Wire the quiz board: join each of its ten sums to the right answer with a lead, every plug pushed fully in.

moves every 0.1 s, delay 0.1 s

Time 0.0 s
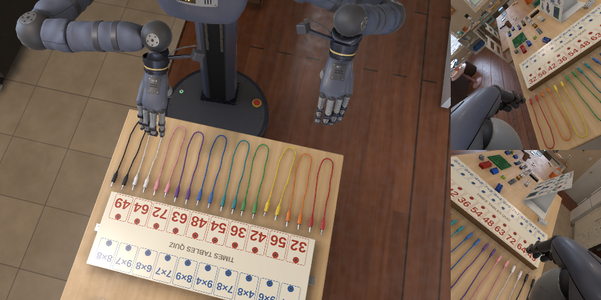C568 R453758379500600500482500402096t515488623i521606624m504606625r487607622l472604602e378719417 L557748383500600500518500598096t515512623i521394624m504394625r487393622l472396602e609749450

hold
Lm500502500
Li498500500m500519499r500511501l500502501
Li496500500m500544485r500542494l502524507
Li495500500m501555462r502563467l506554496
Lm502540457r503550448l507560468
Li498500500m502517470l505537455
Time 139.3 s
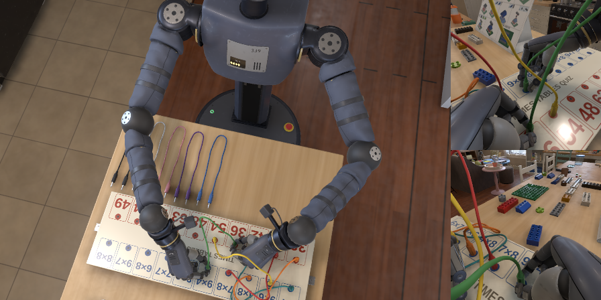C568 R480808285559581500500500400002t514536625i516559626m507545562r489543555l478542551e430784385 L501808300452581535559500581000t514463624i516442625m507456566r490457558l478458552e592788359

Rt500497499i499503499 Lt501508501i499494500r500501504
Rt500496500i499504500 Lt501507501i499494501m500500502r500500504
Ri500503500 Lt500503500i499498500r500500504l500500502
Rt501497500m500498503r500498504l501498504 Lt499500500m500500502r500500504
R498497501m500499507r500499504l500499503 L502497500t500499500i500501500m499500502r501501504l500500502
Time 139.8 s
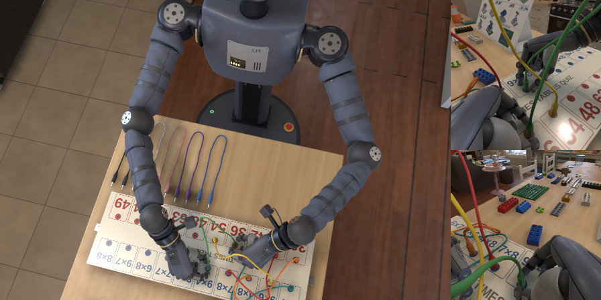C568 R480808285559581500500500400008t514531624i515563626m507545562r489543555l478542551e430784385 L501808301452581535559500581010t515471624i515436625m507457572r490459566l478460558e592788359

R495490502m500499505r500498507l501498506 L505492498t500499500
R492483504m499500508r500499504l500500503 L508486498499500500500m500500502e506490499
R489477508499498501500r500500502l500500503 L511480500498501499500l501501501
R486473515496495504500r500500502l500500502 L512474505495503498500r500500499
R485472523493491508500m500501502r501499503 L511471512490507496500r499500498
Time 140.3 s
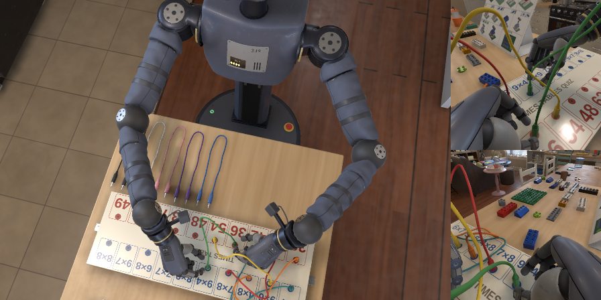C568 R476800288558582500502499400009t515530624i516564626m506543573r490541562l478540557e426782386 L505801300454582533560501580009t515470624i515436626m507457574r491460569l479461560e595785359

R484474530489486513500 L508470520485511494500r499500497
R484476537485481517500r500500502l501500501 L504472529481515491500
R485479544483477520500e464495523 L499475536476517489500
R486483549481474523500 L494481543473520489500
R487487552480473524500 L491485546472521488500
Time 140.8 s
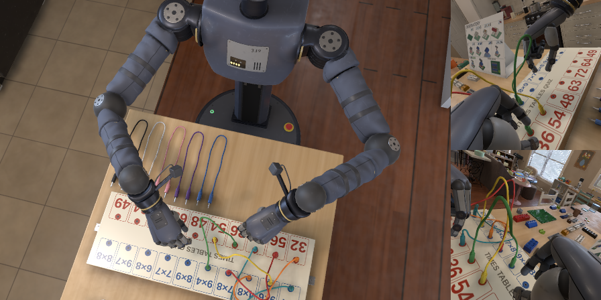C568 R466787307532594491537479410009t515530624i516564626m506544574r490540566l479539559e410780395 L508787314473596510579516559009t515470624i515436626m507457575r490460566l479461560e602778360

R488491553479472525500 L488490547471522487500
R488494553479471525500 L486494546471522487500
R489496553479471525500 L484498545472521488500
R490499551480473524500 L483501542473520488500e490490494
R491502548482476522500e476496538 L482503538475519489500e487490492
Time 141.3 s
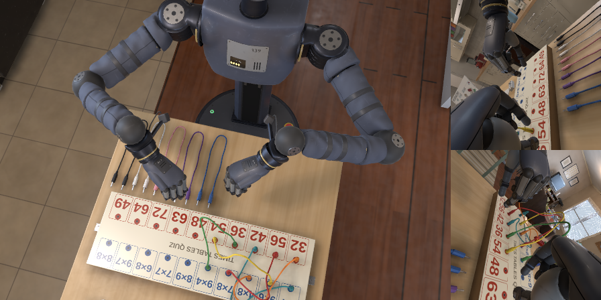C568 R459783334498591459585480452009t515530624i516564626m506544574r490540566l479539559e392779413 L501783337491593463598515513009t515470624i515436626m507457575r490460566l479461560e603773360

R491504543485479518500e479495538 L482505532479516491500
R492506537488482515500 L482506525483513493500
R494508529492487511500 L483508518488509495500
R496509521496494505500 L484508509494505497500
R498508513499498501500 L489506503
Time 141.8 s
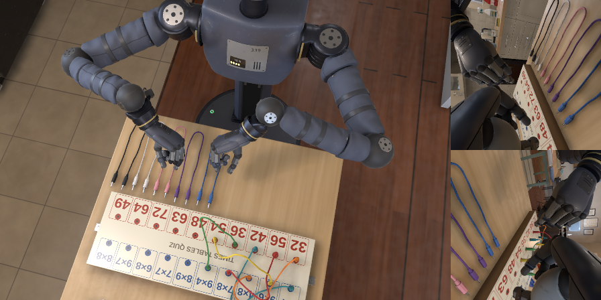C568 R454785354490577437599500484009t515530624i516564626m506544574r490540566l479539559e382778432 L492786350490577437599501486009t515470624i515436626m507457575r490460566l479461560e594770356

L495503501
L499501500500500500500
R501500500500500500500
R500500500
L500499500 B500500496
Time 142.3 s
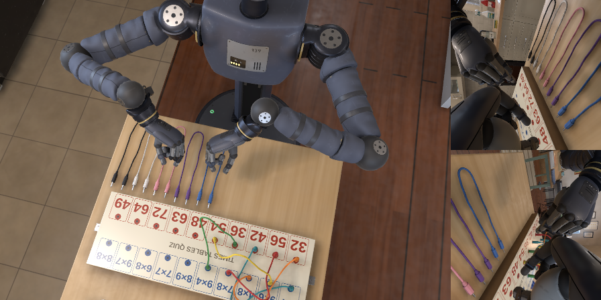C568 R454787356490577436599500485009t515530624i516564626m506544574r490540566l479539559e380778437 L490787350491577436599500485009t515470624i515436626m507457575r490460566l479461560e591770355

B500500484
B500500471
B500500469
B500500479
hold
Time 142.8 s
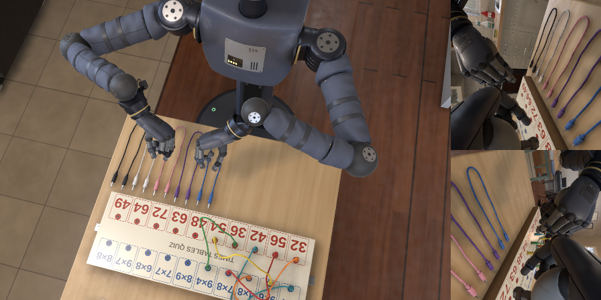C568 R446787361486577437597500478009t515530624i516564626m506544574r490540566l479539559e379778446 L481787353486577437597500478009t515470624i515436626m507457575r490460566l479461560e583770350

hold
hold
hold
hold
R504497492 L498498493
